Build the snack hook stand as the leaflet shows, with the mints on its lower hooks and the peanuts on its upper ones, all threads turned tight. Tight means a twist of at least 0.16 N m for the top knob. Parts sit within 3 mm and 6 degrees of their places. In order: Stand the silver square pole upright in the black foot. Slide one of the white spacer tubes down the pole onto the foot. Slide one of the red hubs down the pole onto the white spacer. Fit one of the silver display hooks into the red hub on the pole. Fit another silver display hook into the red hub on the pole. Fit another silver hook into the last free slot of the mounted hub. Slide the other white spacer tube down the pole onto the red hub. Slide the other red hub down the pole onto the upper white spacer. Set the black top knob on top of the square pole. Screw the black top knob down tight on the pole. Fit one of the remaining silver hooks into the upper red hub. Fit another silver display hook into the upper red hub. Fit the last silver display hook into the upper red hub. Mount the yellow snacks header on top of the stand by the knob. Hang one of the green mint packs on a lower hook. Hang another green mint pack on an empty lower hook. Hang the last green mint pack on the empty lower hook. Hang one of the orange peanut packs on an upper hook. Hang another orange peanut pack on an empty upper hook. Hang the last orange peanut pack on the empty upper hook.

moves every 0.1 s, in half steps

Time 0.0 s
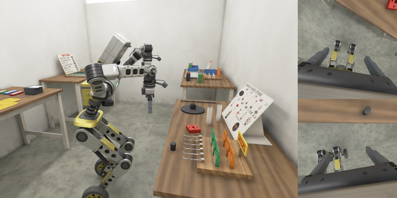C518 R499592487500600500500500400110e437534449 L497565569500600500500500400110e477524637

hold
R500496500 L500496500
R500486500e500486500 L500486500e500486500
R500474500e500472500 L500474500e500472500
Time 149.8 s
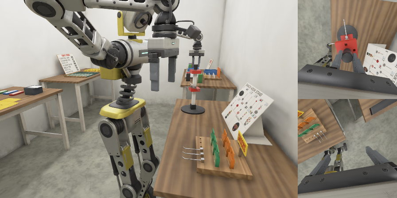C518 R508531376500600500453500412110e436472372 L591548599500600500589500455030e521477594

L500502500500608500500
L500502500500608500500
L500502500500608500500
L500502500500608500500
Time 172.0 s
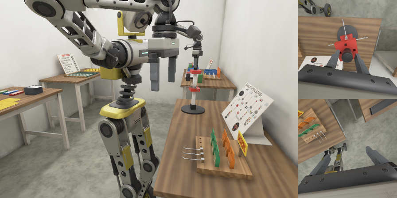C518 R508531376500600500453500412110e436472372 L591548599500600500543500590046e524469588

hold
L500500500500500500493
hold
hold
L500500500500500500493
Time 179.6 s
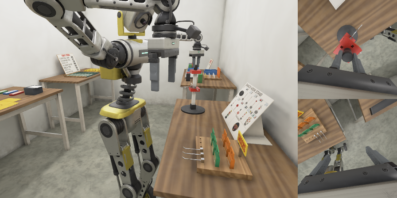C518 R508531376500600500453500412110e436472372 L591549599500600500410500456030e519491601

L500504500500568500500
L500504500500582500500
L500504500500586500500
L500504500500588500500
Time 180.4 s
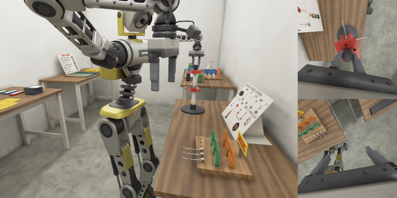C518 R508531376500600500453500412110e436472372 L591549599500600500411500545030e519494602

L501504499500504500500
L501504499500504500504
hold
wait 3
L500504500500502500521
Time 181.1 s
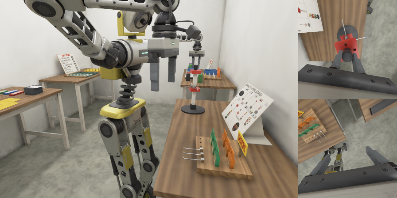C518 R508531376500600500453500412110e436472372 L591549599500600500411500545030e519494602

hold
L500502500
hold
L500492500
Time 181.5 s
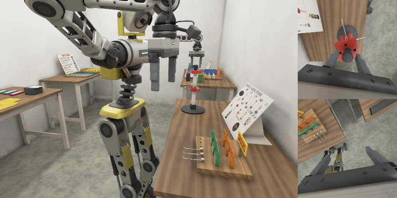C518 R508531376500600500453500412110e436472372 L591549599500600500411500546051e519494602

L500480500
L500462500
L500446500
L496452487500496500500
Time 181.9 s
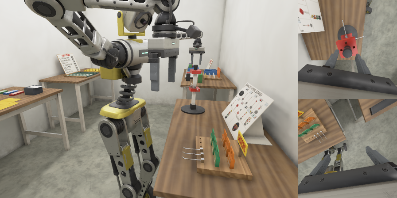C518 R508531376500600500453500412110e436472372 L591541599500600500411500546051e519493601

L491476466499490501500
L489504442499482501500
L485528421497474500500
L482542410496470501500
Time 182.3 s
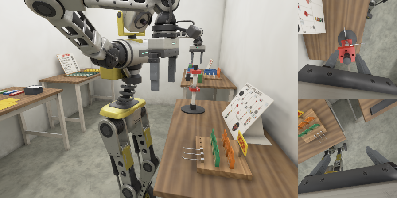C518 R508531376500600500453500412110e436472372 L588541587500600499406500534051e518492601

L479546407496470501500
L482546407496470501500
L482546407496468501500
L482546407496468501500
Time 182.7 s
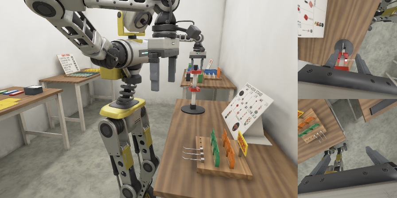C518 R508531376500600500453500412110e436472372 L584551567500600497401500512051e520493601

L480546408494470500500
L482544410494470500497
L482544413496470501500
L483544414497470500497
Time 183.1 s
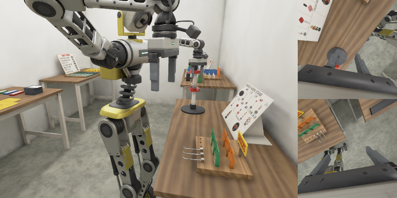C518 R508531376500600500453500412110e436472372 L580561547500600494401500490048e528497600

L483544414496470499500
L483542414496472499497
L485542415496472499500
L485544415496470499497
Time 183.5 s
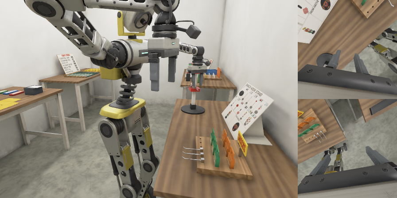C518 R508531376500600500453500412110e436472372 L576570528503600491405500469042e541508596

L483544414497470500500
L483546411496470499497
L482548410496470499500
L482548410496470499500
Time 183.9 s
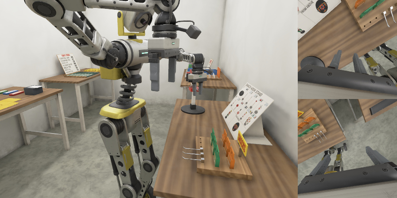C518 R508531376500600500453500412110e436472372 L573581509506599490414500448036e555527585

L482546410497468497500
L482546410497468497500
L483546408497470497500
L483548408497470497500
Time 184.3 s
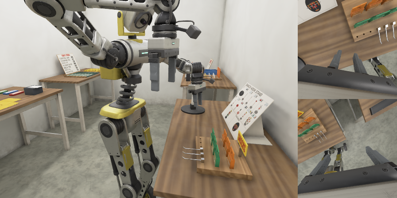C518 R508531376500600500453500412110e436472372 L569591489510599490429500430036e562546566

L482548410497470497500
L483548411497470497500e503552408
L483548411497470497500
L483548411497470497500
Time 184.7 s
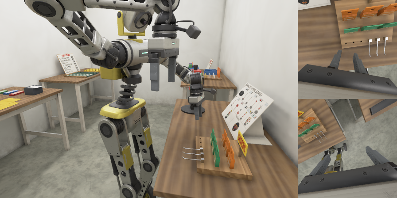C518 R508530376500600500453500412110e436472372 L565602469515599491447500415036e563558545

L480548411497470497500
L482548410497470497500
L483548411497470497500
L485544421497474497500
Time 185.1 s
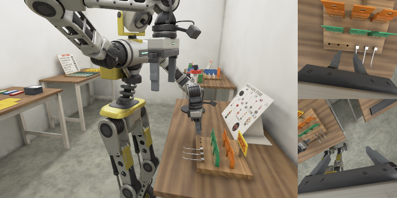C518 R508531376500600500453500412110e436472372 L561612450518598494467500405036e557566525

L488534441499480499500
L492522465499488499500
L497510486
L500502497
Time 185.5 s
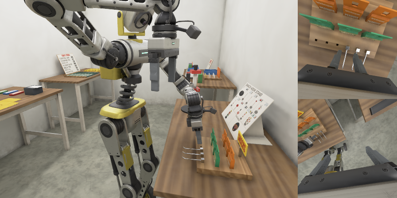C518 R508531376500600500453500412110e436472372 L559618441520598495477500403036e553568516

hold
hold
hold
L504520499
L508542500e499502499
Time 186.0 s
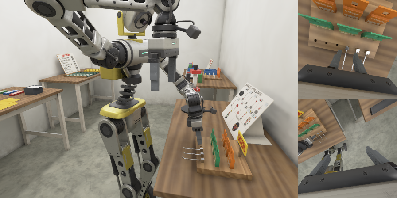C518 R508531376500600500453500412110e436472372 L559618441520598495477499403036e553569516

L508550500
L510542498
L506534497
L504526499
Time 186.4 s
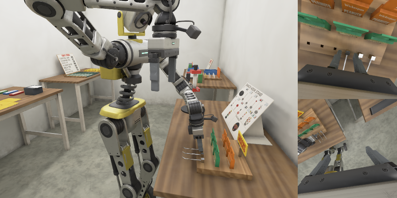C518 R508531376500600500453500412110e436472372 L561628441520598495477500403036e552570515

L503518500
L503510500
hold
hold
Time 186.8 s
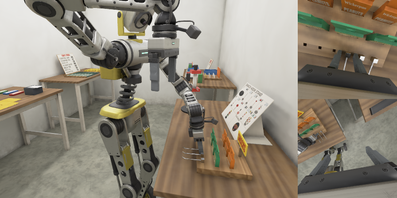C518 R508531376500600500453500412110e436472372 L562631441520598495477500403036e551570515

L499500499500500500464
hold
L500500500
hold
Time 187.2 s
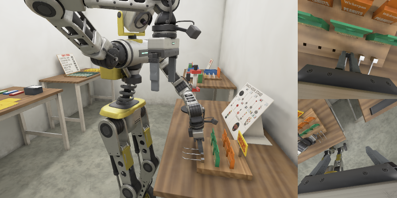C518 R508531376500600500453500412110e436472372 L562631441520598495477500403013e551570515

hold
hold
L500486500
L500468500
L500450500
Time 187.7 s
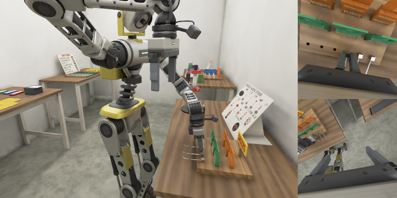C518 R508531376500600500453500412110e436472372 L562627441520598495477500403013e552570515

L502440507
L503442540
L507450576501500501500e526490570
L508454595e525486586
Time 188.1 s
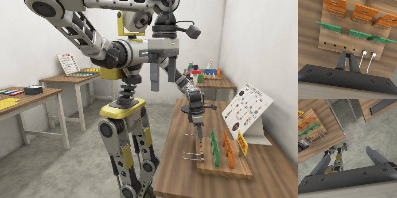C518 R508531376500600500453500412110e436472372 L563614452520598495477500403013e556568524

L513454596501498501500e520484589
L513454596e514480589
L516454596503498503500e511474589
L517452595e508466589
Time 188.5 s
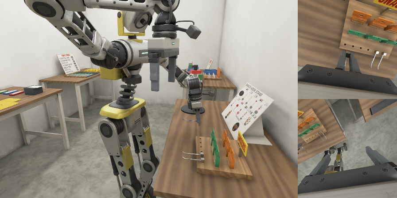C518 R508531376500600500453500412110e436472372 L566604472519598496478500402013e559563543

L517452595501496501500e504460590
L518450593501496501500
L518448593500496503500
L518446590500496503500
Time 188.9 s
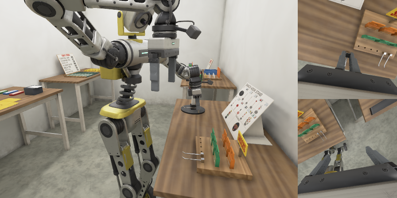C518 R508531376500600500453500412110e436472372 L570593493518598496481499402013e559553563

L518446590501496501500
L517444589501496501500
L515442587501496501500
L513442588503496503500
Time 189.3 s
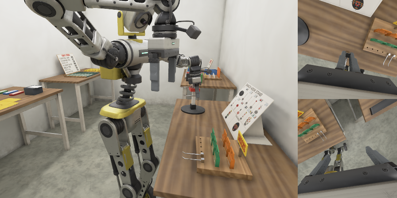C518 R508531376500600500453500412110e436472372 L573580512517599497483500401013e555535582

L511442586500494503500
L508444583500494503500
L508446581501496501500
L507444582501496501500e414364528
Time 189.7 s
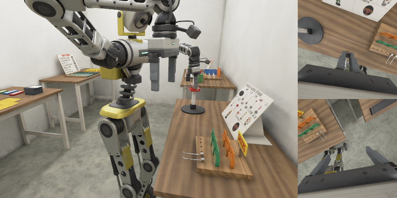C518 R508531376500600500453500412110e436472372 L575570528515599498486500401013e542505596

L507442588501494501500e401384518
L503442592501494501500e395408510
L503446595500494500500
L503450595500494500500
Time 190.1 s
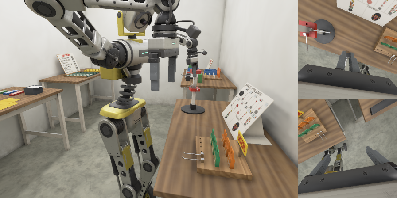C518 R508531376500600500453500412110e436472372 L576556550515599498491500400013e519484598

L504452596501494501500
L504456599501494501500
L506462600501496499500
L510472602501496499500
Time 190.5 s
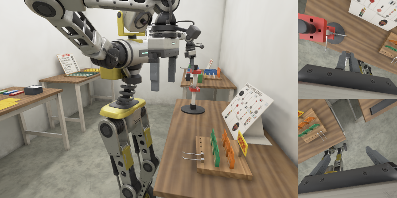C518 R508531376500600500453500412110e436472372 L577547571516599499495500400013e504480598

L514480603501494499500
L521488604501494499500
L524494601503496497500
L521500582503496497500
